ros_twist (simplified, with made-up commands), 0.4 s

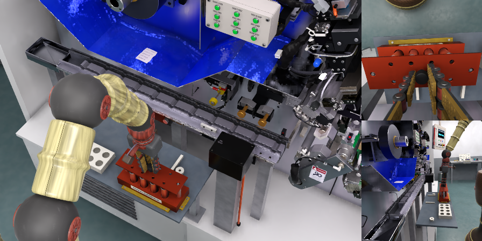R 474 264 131, 9 3 -100, -29 96 0, 22. Base. Camera -29 -457 1428, 42 47 -78, 73 -68 -2

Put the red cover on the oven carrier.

twist: {linear: {x: -0.001, y: 0.001, z: -0.023}, angular: {x: 0.00, y: 0.00, z: 0.00}}
gripper: {position: 0.001}
cmd_vel: {linear: {x: 0.000, y: 0.000}, angular: {z: 0.000}}
